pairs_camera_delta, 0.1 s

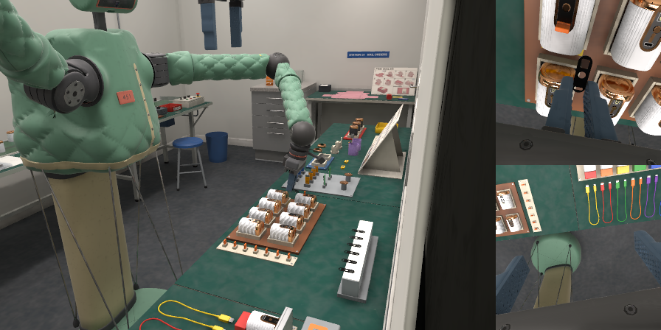R -43 -229 682, 3 94 33, -33 32 -89, 110. L 158 80 1357, -15 90 40, -42 31 -85, 13. Camera 624, -3 -94 -33

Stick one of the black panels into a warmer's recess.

R: position x=+0 y=+0 z=+0 rotation rx=+0.0 ry=+0.0 rz=+0.0 | L: position x=-24 y=-10 z=+30 rotation rx=+1.0 ry=-0.4 rz=+1.2 grip=-4
